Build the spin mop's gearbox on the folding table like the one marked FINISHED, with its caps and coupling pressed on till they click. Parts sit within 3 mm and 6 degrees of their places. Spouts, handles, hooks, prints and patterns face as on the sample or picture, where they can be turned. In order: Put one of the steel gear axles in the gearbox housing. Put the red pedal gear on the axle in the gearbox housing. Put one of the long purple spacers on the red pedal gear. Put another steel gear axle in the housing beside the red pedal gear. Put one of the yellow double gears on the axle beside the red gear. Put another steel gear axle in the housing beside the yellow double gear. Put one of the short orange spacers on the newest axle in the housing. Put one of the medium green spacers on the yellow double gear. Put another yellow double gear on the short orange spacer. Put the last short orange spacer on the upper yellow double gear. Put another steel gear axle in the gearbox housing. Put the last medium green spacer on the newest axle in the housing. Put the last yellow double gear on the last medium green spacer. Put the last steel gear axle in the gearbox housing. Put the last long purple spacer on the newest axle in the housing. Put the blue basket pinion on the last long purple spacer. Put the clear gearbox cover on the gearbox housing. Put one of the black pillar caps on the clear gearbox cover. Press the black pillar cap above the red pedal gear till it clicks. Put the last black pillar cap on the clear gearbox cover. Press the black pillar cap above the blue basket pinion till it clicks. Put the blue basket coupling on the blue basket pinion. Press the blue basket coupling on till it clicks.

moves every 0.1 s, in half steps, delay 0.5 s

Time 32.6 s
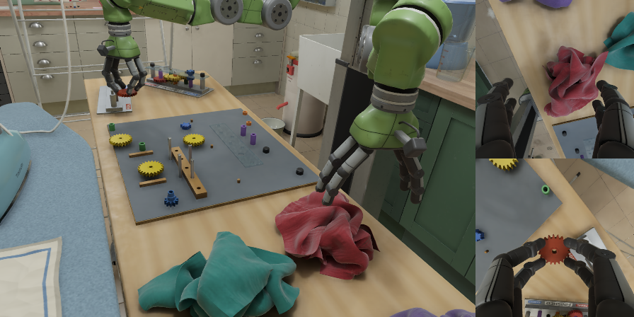C529 R421586509500600500405500532027t519479645i518522645m482523646r482477646e490531543 L560581374500600500400500491126t518574647i518426647m482426647r482574647e582540445

R488522522500498502500
R496520510
R501514504
hold
R504502501
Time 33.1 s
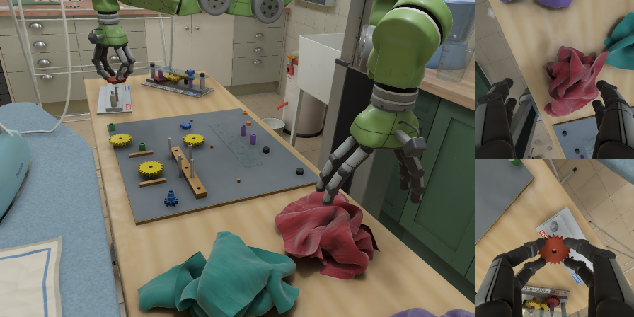C529 R410585526500600500404500527027t519479645i518522645m482523646r482477646e483529549 L560581374500600500400500491126t518574647i518426647m482426647r482574647e582540445

hold
hold
R502498502
hold
hold
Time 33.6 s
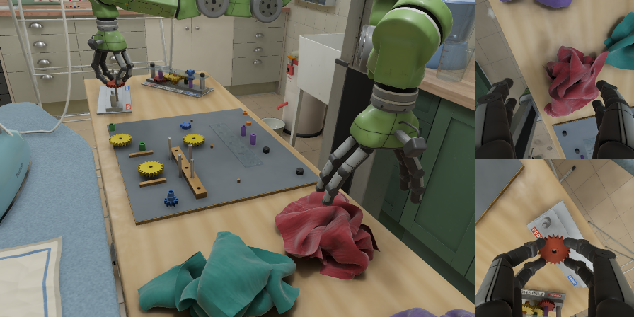C529 R409589527500600500403500526027t519479645i518522645m482523646r482477646e483530550 L560581374500600500400500491126t518574647i518426647m482426647r482574647e582540445

R502502502
hold
R502504502
R502504502
R504506503
R504504503
hold
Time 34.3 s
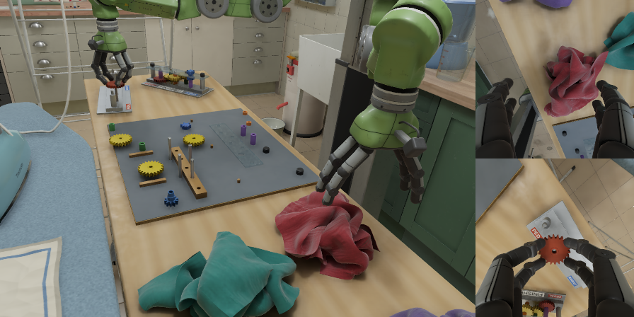C529 R409589527500600500404500526027t519479645i518522645m482523646r482477646e483531550 L560581374500600500400500491126t518574647i518426647m482426647r482574647e582540445

hold
R502506502
R502514502
R502522502
R502528502
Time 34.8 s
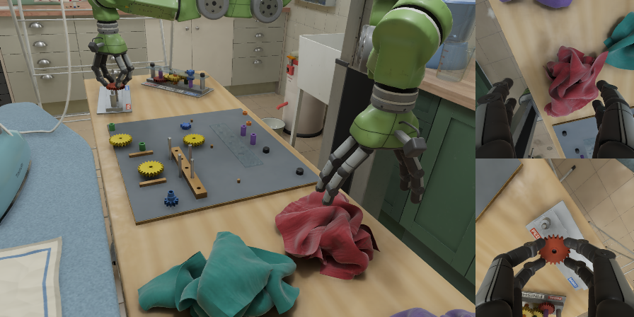C529 R409591527500600500404500526027t519479645i518522645m482523646r482477646e483531550 L560581374500600500400500491126t518574647i518426647m482426647r482574647e582540445

R502530502
R504530503
R504524503
R504520501
R502512500
R502506502m500485495
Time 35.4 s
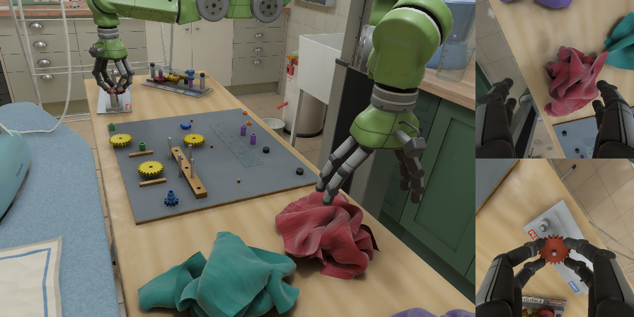C529 R409597527500600500404500526027t519479645i518522645m482523646r482477646e483534550 L560581374500600500400500491126t518574647i518426647m482426647r482574647e582540445

R502502502t500504498i500492497m500491497r500510497
Rt500494501i500503500m500503500r500498500
Rt500488501i500512501m500511501r500490501
Rt500486502i500514502m500513501r500488501
Rt500488501i500510501m500510501r500488501
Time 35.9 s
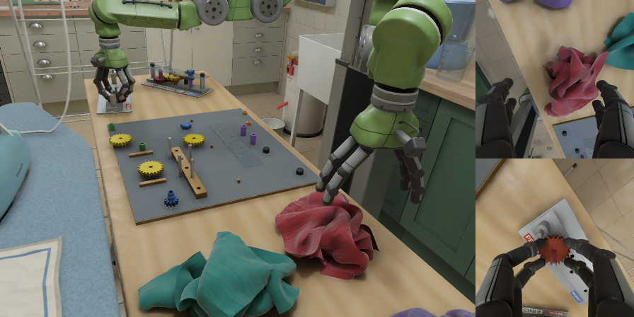C529 R409602527500600500404500526027t519479645i518522645m482523646r482477646e483536550 L560581374500600500400500491126t518574647i518426647m482426647r482574647e582540445

Rt500496500m500504500r500495500
Rt500501500r500499500
Rt500502500r500501500
hold
hold
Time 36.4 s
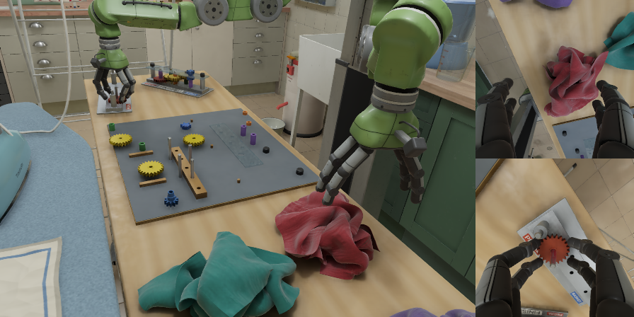C529 R409602527500600500404500526050t519466647i518533647m482533646r482468647e483536550 L560581374500600500400500491126t518574647i518426647m482426647r482574647e582540445

R502490502
R502480502
R504464503
R504454503t500503500i500497500m500497500r500503500
R504448501t500508500i500492500m500492500r500508500
R508452499498500500500t500512500i500488500m500488500r500512500
R524460490496500499500t500508500i500492500m500492500r500508500
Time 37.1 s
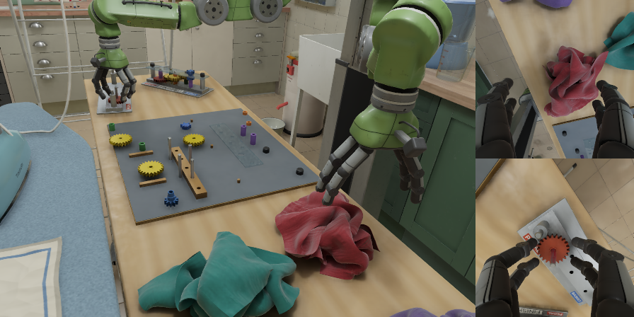C529 R409599527499600500403499526053t519465647i518535646m482535646r482465647e483535550 L560581374500600500400500491126t518574647i518426647m482426647r482574647e582540445

R540468480494500501500t500504499i500493499m500494499r500507499
R560476469492500501500t500502500i500498500m500499500r500502500e547526498
R576480460488500502500t500502500i500498500m500498500r500503500
R589486452486500502500t500507498i500491497m500491497r500509497
R596490449486500502500t499500500i500499500m500500501r500501500
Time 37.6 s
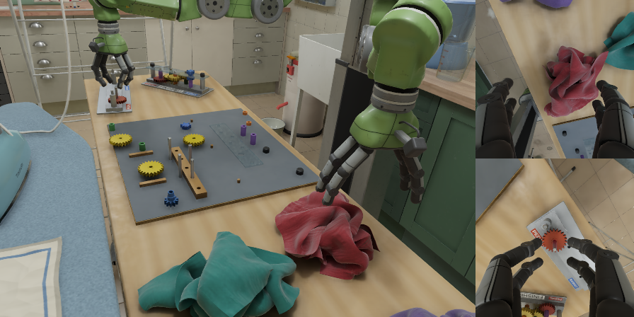C529 R412588525499600498403500526032t519476647i518524647m482524646r482475647e485531550 L560581374500600500400500491126t518574647i518426647m482426647r482574647e582540445

R598496447486500502500t500504499i500493499m500494499r500507499
R598498445484500501500t500498502i500503502m500502502r500497502
R598500445484500501500t500499501
R598500445483500503500
R598502445483500503500m500501500e569536510 Le498498500
